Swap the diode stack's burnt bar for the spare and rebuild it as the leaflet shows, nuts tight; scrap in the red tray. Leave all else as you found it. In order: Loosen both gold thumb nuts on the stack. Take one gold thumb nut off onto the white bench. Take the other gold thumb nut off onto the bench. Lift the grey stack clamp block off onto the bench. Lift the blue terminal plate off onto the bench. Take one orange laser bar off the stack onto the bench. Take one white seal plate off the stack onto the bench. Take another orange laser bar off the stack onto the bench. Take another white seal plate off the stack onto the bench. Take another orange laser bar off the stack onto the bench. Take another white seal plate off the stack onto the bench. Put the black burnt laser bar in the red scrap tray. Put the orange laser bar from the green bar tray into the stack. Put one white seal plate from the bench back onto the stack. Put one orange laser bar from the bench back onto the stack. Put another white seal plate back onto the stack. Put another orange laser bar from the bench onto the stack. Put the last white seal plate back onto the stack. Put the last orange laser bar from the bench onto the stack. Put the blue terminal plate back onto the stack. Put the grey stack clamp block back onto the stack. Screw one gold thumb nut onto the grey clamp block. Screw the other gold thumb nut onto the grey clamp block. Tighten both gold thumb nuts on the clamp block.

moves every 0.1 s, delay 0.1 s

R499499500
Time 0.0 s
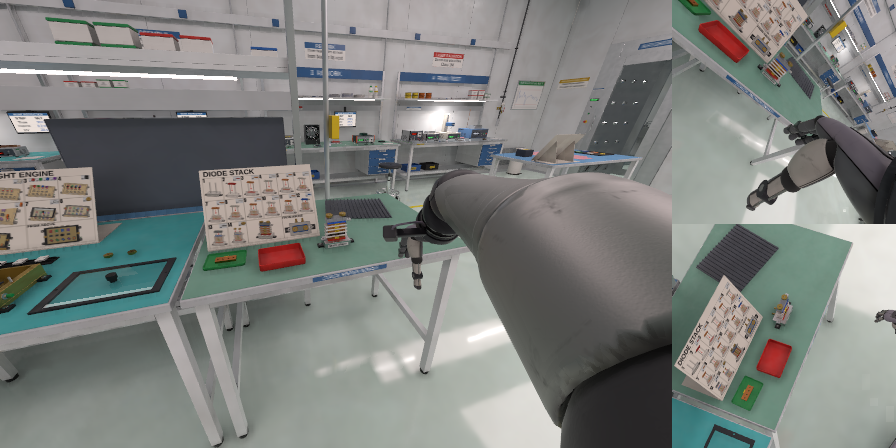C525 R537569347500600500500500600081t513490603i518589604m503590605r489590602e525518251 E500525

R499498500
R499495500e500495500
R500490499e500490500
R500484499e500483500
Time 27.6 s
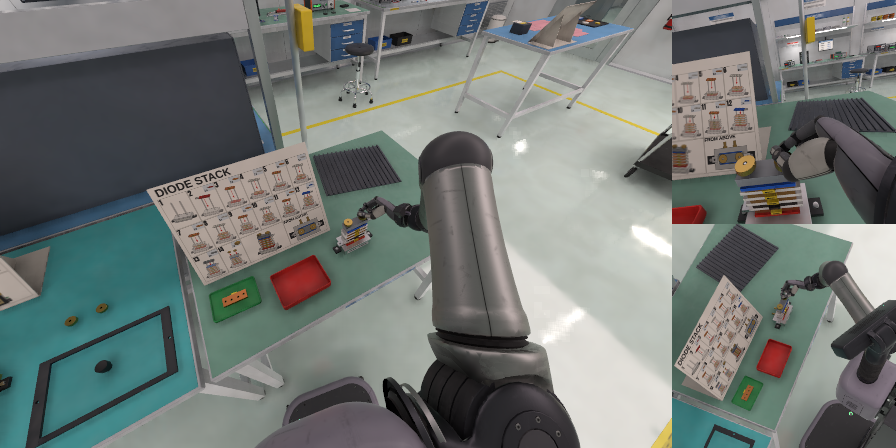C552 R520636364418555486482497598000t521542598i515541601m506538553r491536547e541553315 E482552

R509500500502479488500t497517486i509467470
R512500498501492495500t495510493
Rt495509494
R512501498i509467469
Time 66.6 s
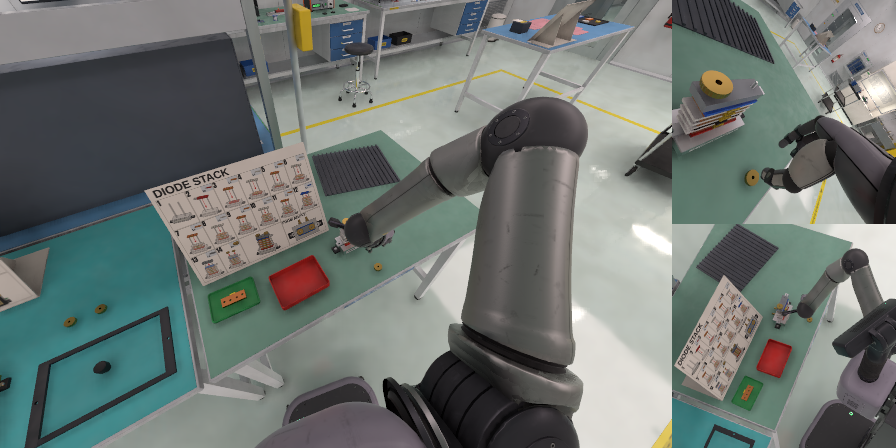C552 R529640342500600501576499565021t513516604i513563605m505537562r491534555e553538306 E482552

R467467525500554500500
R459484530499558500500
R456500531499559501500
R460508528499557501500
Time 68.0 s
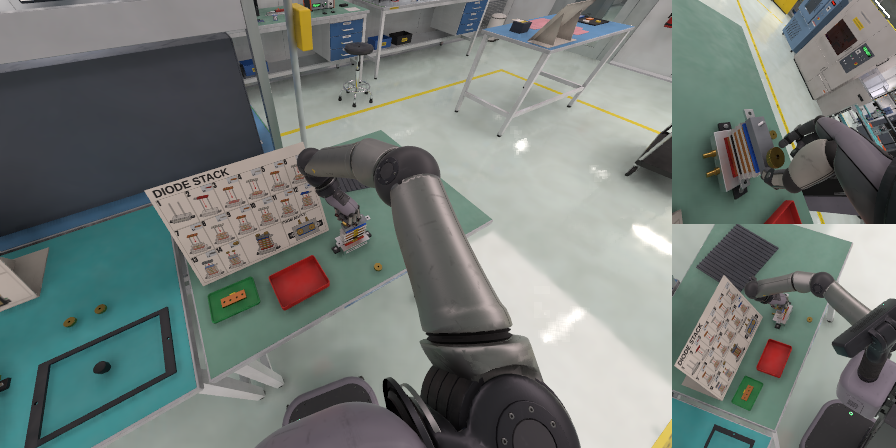C552 R510635358500600500586500449021t513516604i513563605m505537562r491534555e527558315 E482552

R500498499
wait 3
Rt500503500i500496500
Rt500504500i500495500
R499499498t500504500i500495500
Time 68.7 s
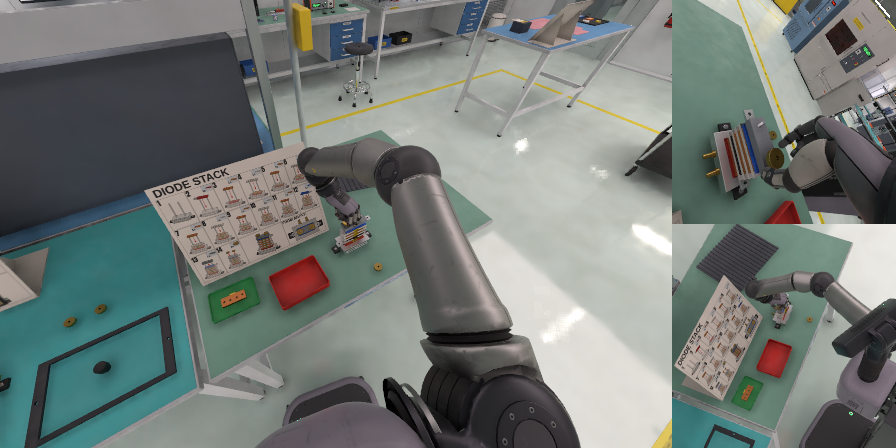C552 R510635358500600500586500449019t513517604i513561605m505537562r491534555e527558315 E482552

Rt500504500i500495500
Ri500495500
Rt500503500i500495500
Rt500501500i500499500
Rt500503500i500496499
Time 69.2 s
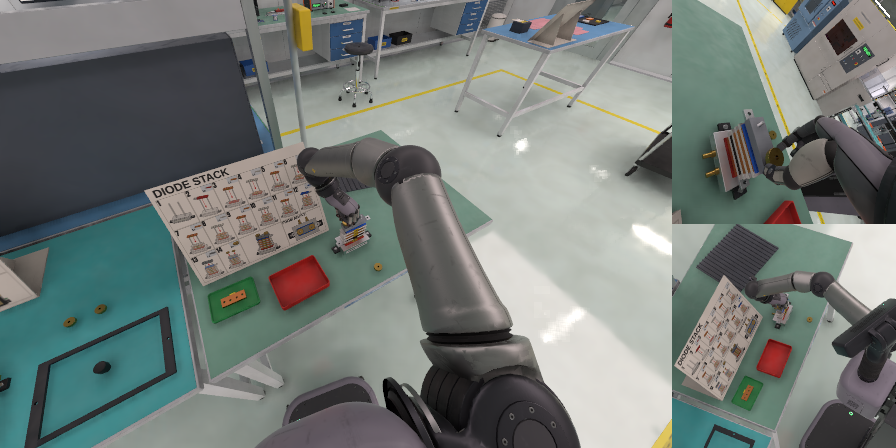C552 R510635358500600500586500449013t513521604i513556606m505537562r491534555e527558315 E482552

Rt500507498i501492497m500500498r500500498
Rt500509498i501490497m500500497
Rt500510497i501489497r500500498
Rm500500497r500500498
R499499498500497500500t500506499i501493499r500500498
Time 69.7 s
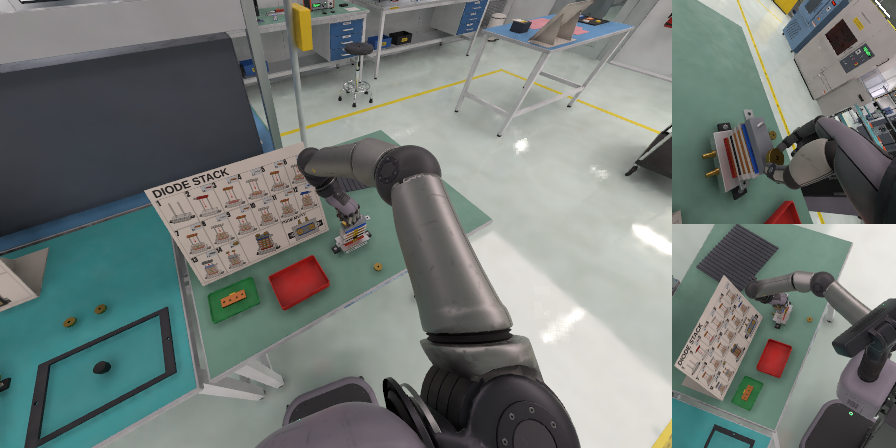C552 R510635358500600500586500449011t513522604i513555605m505537560r491534554e527558315 E482552

R499499498500481500500t500504500i501495499m500500497r500500498
R499499499500462500500r500500498
R499499499500449500500r500501498
R499499498500444500500t500506498i501494498m500500499
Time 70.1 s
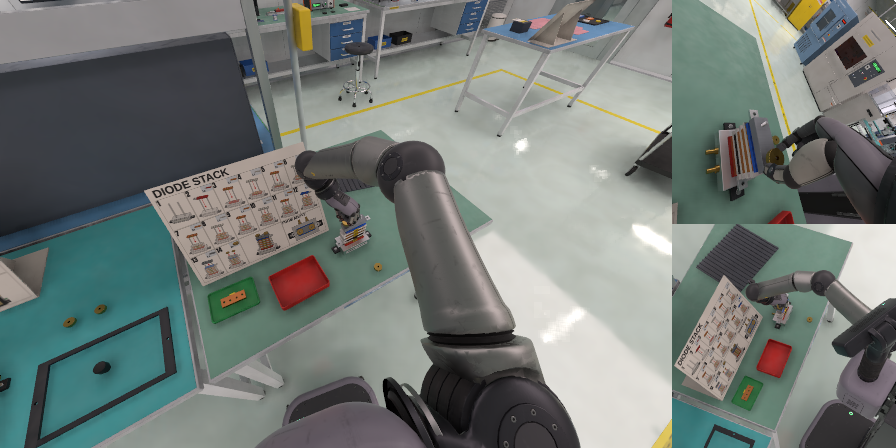C552 R510635358500600500595500467012t513522605i513555605m506537556r491534551e528555314 E482552

R499499498500443500500t500507498i501492498r500501498
R499499498500443500500t500508498i501491498m500501498
R499499498500443500500t500509498i501490498r500501498e521474489
R499499498500444500500t500510497i501489497m500500498
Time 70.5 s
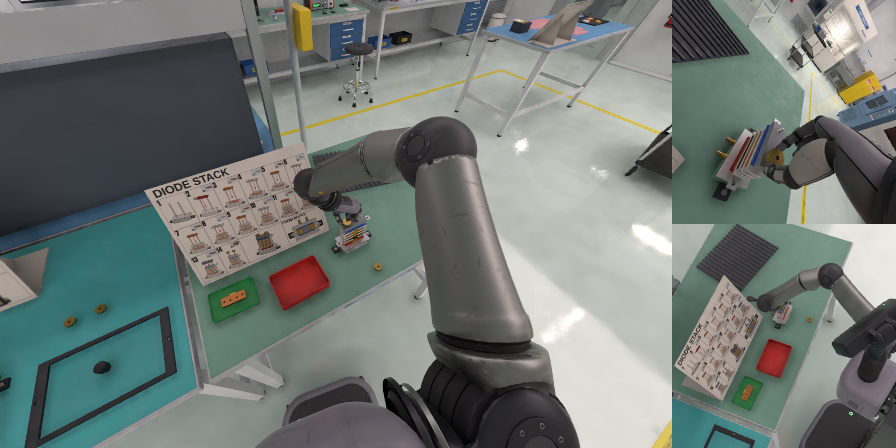C552 R510635358500600500594500535011t513522604i513555605m506537555r491535549e534545311 E482552

R499499498500444500500t501511497
R499498498500446500500m500500499r500500499
R500493497500460500500
R501487497500476500500
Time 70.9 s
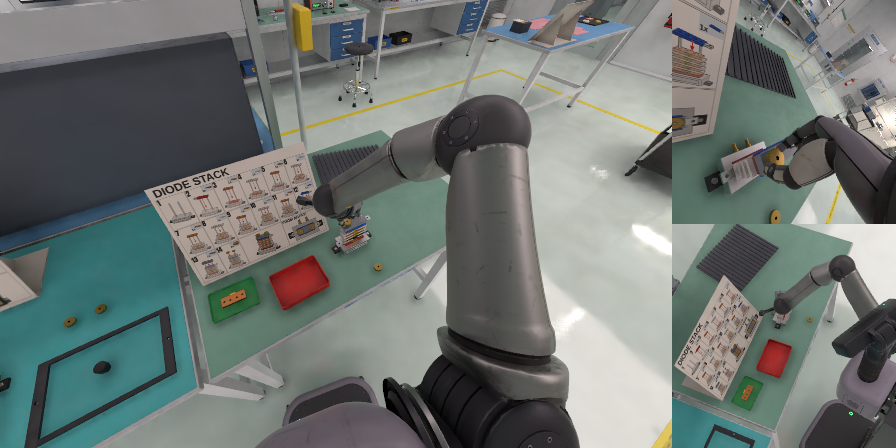C552 R509635358500600500550500587011t513522604i513554605m506537553r491536547e543538308 E482552

R504484491500488500500
R509485483500493501500
R518492471t499506499i501492498
R525502462t499503500i501495499r500500501
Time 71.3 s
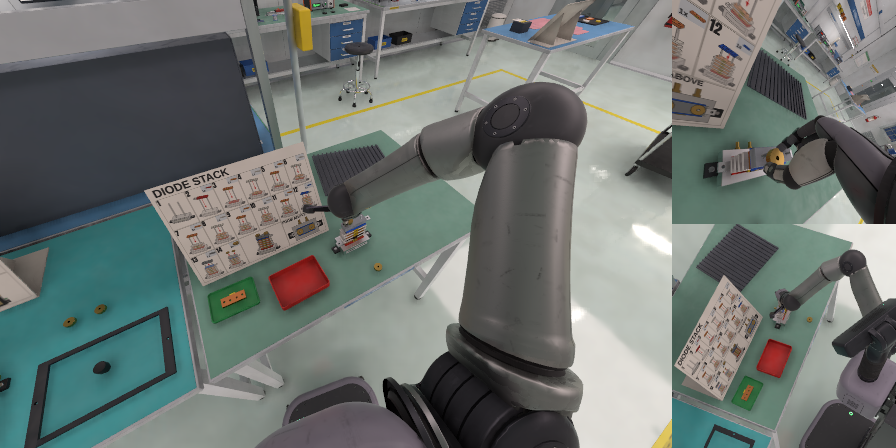C552 R511631355500600500528500596011t514523604i513554605m506538553r491536547e550533304 E482552

R526514458500500500500m500500502r500499502
R524525460t500505499
R519536467r500499502
R514545475e507532519
